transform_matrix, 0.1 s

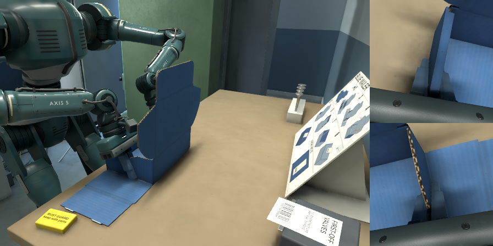R 478 -133 818, 40 1 -92, 2 -100 -1, 3. L 473 96 825, 48 2 -88, 3 -100 0, 10. Base. Camera 856 -584 1210, -41 82 -39, 89 46 2
right matrix: 0.915 0.022 0.403 0.478 0.018 -1.000 0.015 -0.133 0.403 -0.006 -0.915 0.818; gripper: 0.003
left matrix: 0.877 0.027 0.479 0.473 0.022 -1.000 0.016 0.096 0.479 -0.004 -0.878 0.825; gripper: 0.010
base: 0.000 0.000 0.000

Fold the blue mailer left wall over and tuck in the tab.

right matrix: 0.912 0.014 0.409 0.478 0.010 -1.000 0.012 -0.136 0.409 -0.007 -0.913 0.800; gripper: 0.000
left matrix: 0.850 0.018 0.526 0.472 0.013 -1.000 0.015 0.094 0.527 -0.006 -0.850 0.807; gripper: 0.008
